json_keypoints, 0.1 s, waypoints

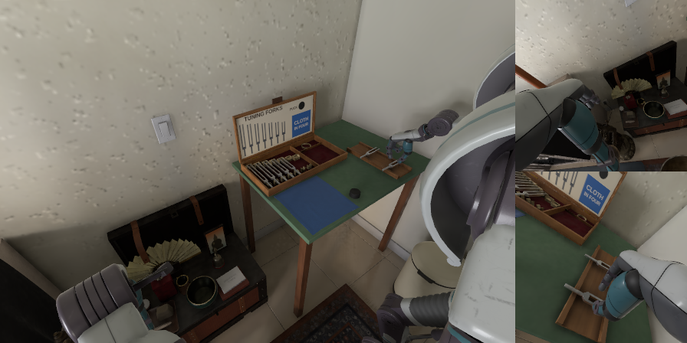R 339 -597 62, 0 0 -100, 96 -29 0, 12, tips 22 35 153, 23 81 155, 9 54 93. L 562 543 161, 0 0 -100, -100 0 0, 119, tips 21 13 152, 30 -130 154, 6 -130 154. Base. Camera 146 517 748, 56 -56 -61, -73 -68 -5
{"right": {"points": [338.7, -597.3, 181.8, 323.8, -592.7, 61.7, 354.5, -602.2, 61.8], "thumb": [21.6, 35.3, 153.0], "index": [23.0, 81.3, 154.7], "middle": [8.7, 54.4, 93.1]}, "left": {"points": [562.2, 543.3, 280.8, 492.7, 543.3, 160.8, 631.7, 543.3, 160.8], "thumb": [21.4, 13.5, 151.9], "index": [29.9, -129.6, 153.6], "middle": [5.7, -130.1, 154.5]}, "base": [0.0, 0.0, 0.000]}

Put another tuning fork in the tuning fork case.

{"right": {"points": [336.0, -595.8, 168.8, 321.0, -590.8, 48.7, 351.8, -601.0, 48.8], "thumb": [21.5, 35.1, 153.0], "index": [22.8, 81.8, 154.2], "middle": [8.7, 54.4, 92.5]}, "left": {"points": [562.3, 543.2, 280.7, 492.7, 543.2, 160.7, 631.7, 543.2, 160.6]}, "base": [-0.3, 0.0, 0.000]}
